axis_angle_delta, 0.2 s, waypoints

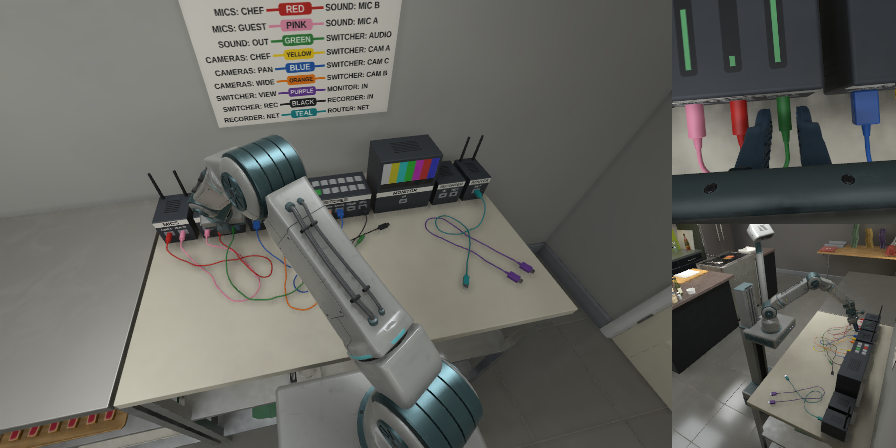R 657 329 60, 42 -1 -91, 0 -100 1, 21. Base. Camera 2 135 737, 66 -13 -74, -20 -98 0

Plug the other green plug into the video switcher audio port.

position: -1.4 -1.8 2.0; rotation: 0.37 0.18 -0.91 0.3; gripper: 2.4
base: 0.0 0.0 0.0
